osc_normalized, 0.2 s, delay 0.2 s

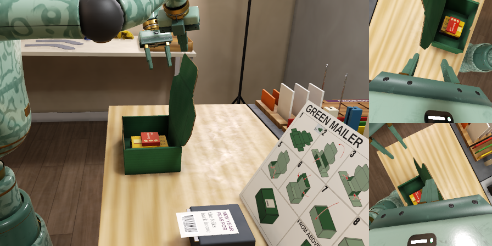R 602 36 333, 27 44 -85, 94 -30 15, 0. L 556 216 234, 14 -48 -87, -99 -11 -10, 56. Base. Camera 390 -1024 542, 19 90 -39, 98 -19 4

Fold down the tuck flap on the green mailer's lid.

[0.000, 0.000, 0.000, -0.003, -0.003, 0.004, 0.99, 0.051, -0.025, -0.008, 0.006, 0.036, -0.048, -0.02, 0.000, 0.000, 0.000]
